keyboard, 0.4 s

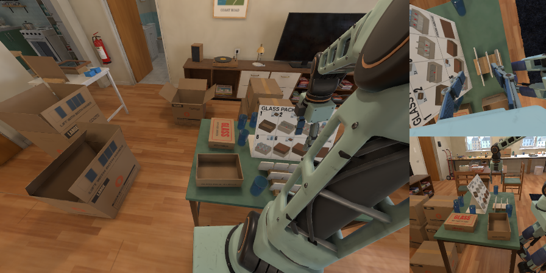R 394 398 378, 24 97 -3, -10 0 -99, 76. Base. Camera 666, 0 72 70, 100 0 0

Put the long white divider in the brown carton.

> a1 f50 w2 x36
